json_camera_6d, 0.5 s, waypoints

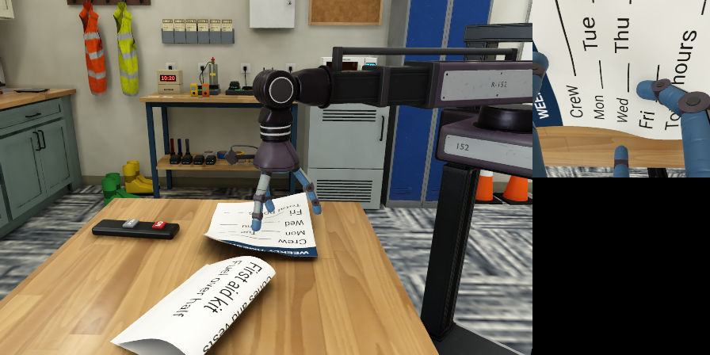R 23 66 815, 3 95 31, 51 -28 82, 111, tips 0 -82 146, 23 13 147, -71 41 146. Camera 1260, 1 -95 -31
{"arm": {"position": [0.023, 0.066, 0.815], "rotation": [-0.862, -0.133, 0.488, 0.505, -0.283, 0.815], "gripper": 0.111, "thumb": [0.000, -0.082, 0.146], "index": [0.023, 0.013, 0.147], "middle": [-0.071, 0.041, 0.146]}}

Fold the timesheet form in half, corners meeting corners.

{"arm": {"position": [0.009, 0.063, 0.825], "rotation": [-0.911, -0.109, 0.397, 0.411, -0.291, 0.864], "gripper": 0.109, "thumb": [0.000, -0.084, 0.146], "index": [0.020, 0.012, 0.147], "middle": [-0.072, 0.041, 0.146]}}
